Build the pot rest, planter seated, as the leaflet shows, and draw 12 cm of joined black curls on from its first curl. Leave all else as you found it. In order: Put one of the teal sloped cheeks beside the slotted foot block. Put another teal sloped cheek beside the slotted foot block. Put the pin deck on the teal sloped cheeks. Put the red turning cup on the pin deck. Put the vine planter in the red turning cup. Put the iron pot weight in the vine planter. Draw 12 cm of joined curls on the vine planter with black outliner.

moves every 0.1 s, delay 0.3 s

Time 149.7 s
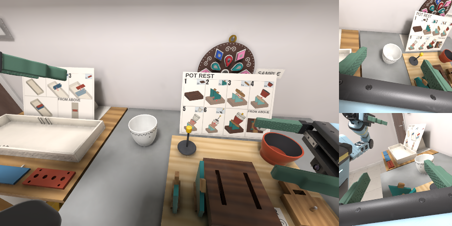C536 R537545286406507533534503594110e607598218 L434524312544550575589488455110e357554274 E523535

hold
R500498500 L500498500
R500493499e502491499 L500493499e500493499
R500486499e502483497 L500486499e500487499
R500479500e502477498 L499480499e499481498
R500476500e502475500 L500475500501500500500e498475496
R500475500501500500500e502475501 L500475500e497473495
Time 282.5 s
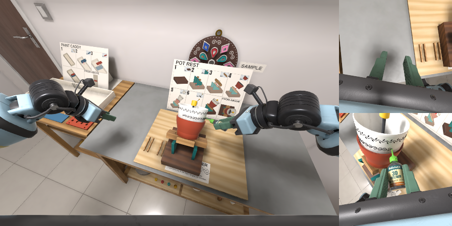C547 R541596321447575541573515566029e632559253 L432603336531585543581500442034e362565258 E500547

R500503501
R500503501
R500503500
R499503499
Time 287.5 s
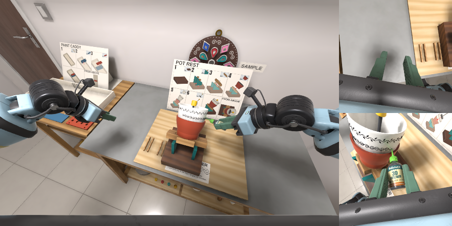C547 R543600324443572541567511574029e632561251 L432603336531585543581500442034e362565258 E500547

R500497499
R499498498
R499498498
R499499498
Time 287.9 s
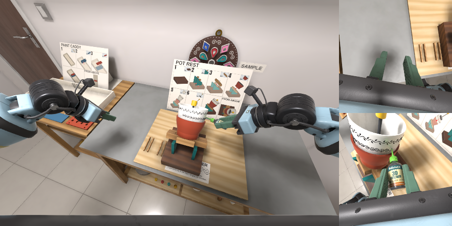C547 R543599324443572541567511574029e632560251 L432603336531585543581500442034e362565258 E500547

R499501498
R498502498
R499503499
R499503500
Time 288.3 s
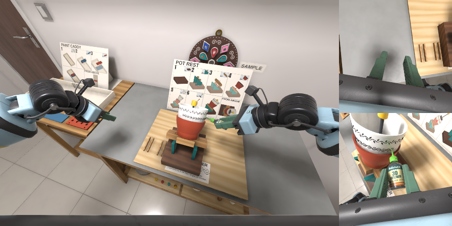C547 R543598323443571541567511574029e633560251 L432603336531585543581500442034e362565258 E500547

R500502502
R500501502
R500500502
R500499502
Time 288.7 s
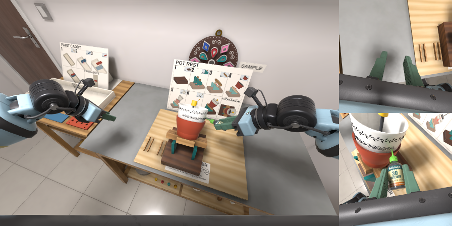C547 R543599323443571541567511574029e632561251 L432603336531585543581500442034e362565258 E500547

R500498501
R500498500501500500509
R502499499502498500500
R504501500503497501500
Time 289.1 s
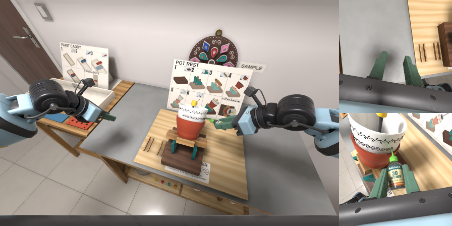C547 R543599324443572541567511574029e632561251 L432603336531585543581500442034e362565258 E500547

R504505503504495501500
R503508505506493501500
R502506504
R501502501501499500500
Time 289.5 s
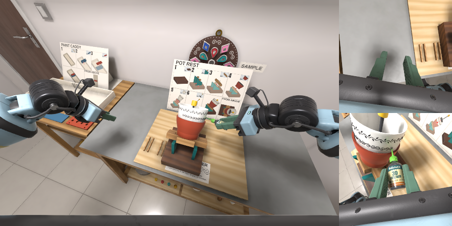C547 R544600324441569541563508577029e633561250 L433602336531585543581500442034e362565258 E500547

hold
hold
R510499493498503500500
R521499485496505499500
R529503479495503500500
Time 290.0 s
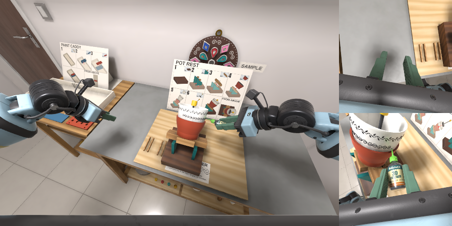C547 R545601325439568541560505580029e633561249 L433603336531585543581500442034e362565258 E500547

R533509476496499500500
R536517476499494500500
R537524476502490501500
R538527477503489502500
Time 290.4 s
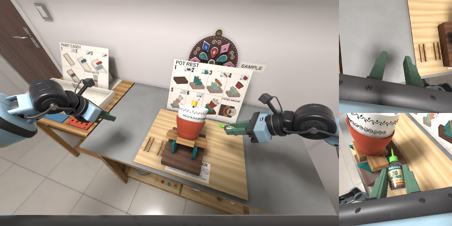C547 R554602318441570540563509577029e637558241 L432603336531585543581500442034e362565258 E500547

R538527476503488501500
R538527476503487501500
R537526476503487501500
R538527476503487501500
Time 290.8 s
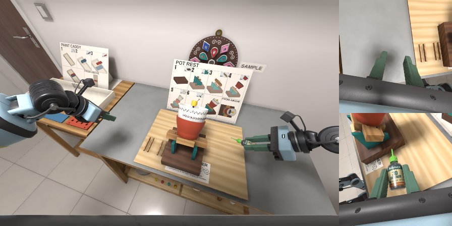C547 R571612307435568533551508585029e641552226 L432603336531585543581500442034e362565258 E500547

R538527476503488501500
R537527476503488501500
R533526478503488501500
R524526484502491501500
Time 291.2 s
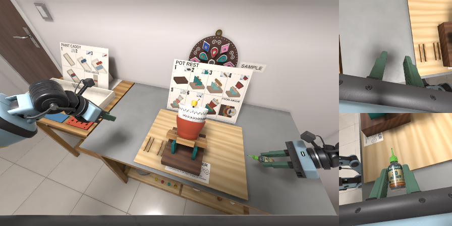C547 R588624297428566523534504594029e641549220 L432603336531585543581500442034e362565258 E500547

R515526490501495500500
R507524495
R502521498
R500514500
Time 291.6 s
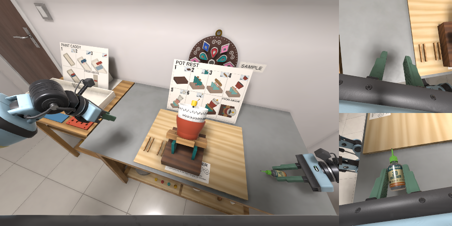C547 R601637288425564514520501598029e641552222 L432603336531585543581500442034e362565258 E500547

R500508500
R500506500
R500505500
R500503500
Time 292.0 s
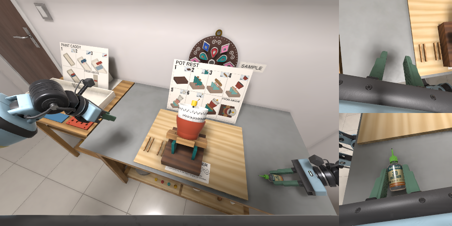C547 R602644288425564514519501598029e641555224 L432603336531585543581500442034e362565258 E500547

hold
hold
hold
R500500500500499500517
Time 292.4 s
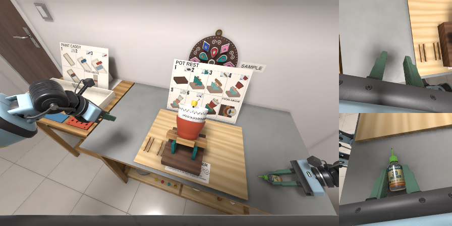C547 R602645288425564514520501598029e640557225 L432603336531585543581500442034e362565258 E500547

hold
hold
hold
R504496499
R512489498
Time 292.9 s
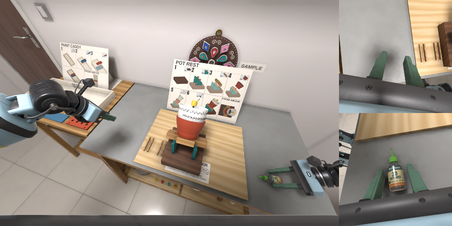C547 R602645288425564514519501598046e640557225 L433603336531585543581500442034e362565258 E500547

R518483497
R520480497
R520474497
R518467497
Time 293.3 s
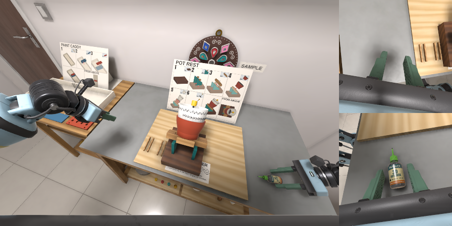C547 R604643287425564514519501598046e641555224 L433603336531585543581500442034e362565258 E500547

R516461498
R515458498e501485482
R512462498
R509471499
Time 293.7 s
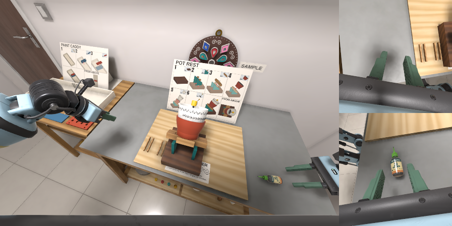C547 R613631286425564514519501598046e641549219 L432603336531585543581500442034e362565258 E500547

R506483499
R502492500
hold
hold
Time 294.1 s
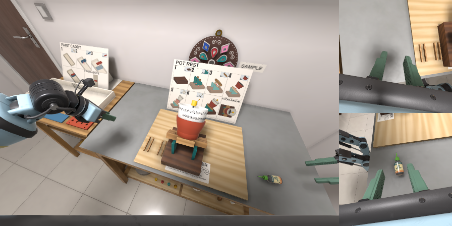C547 R618615285425565514519501598046e641543213 L433603336531585543581500442034e362565258 E500547

hold
hold
hold
hold
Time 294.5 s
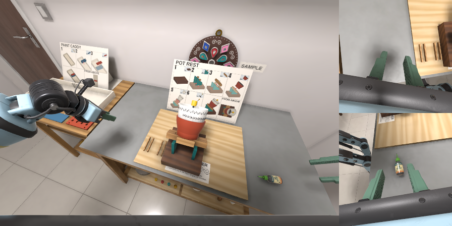C547 R619613285425564514519501598046e641542212 L432603336531585543581500442034e362565258 E500547

hold
hold
hold
hold
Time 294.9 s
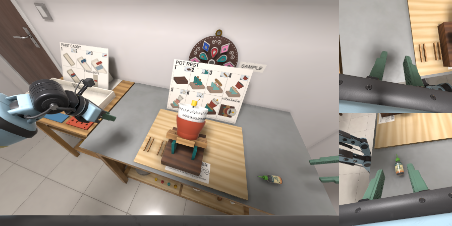C547 R619613285425564514519501598046e641542212 L432602336531585543581500442034e362565258 E500547

hold
hold
hold
hold
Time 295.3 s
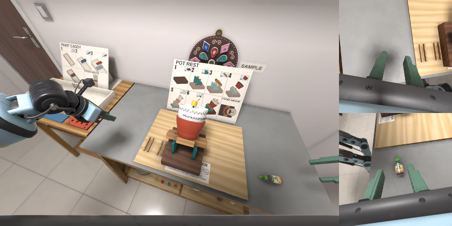C547 R619613285425564514519501598046e641542212 L432602336531585543581500442034e362565258 E500547

done
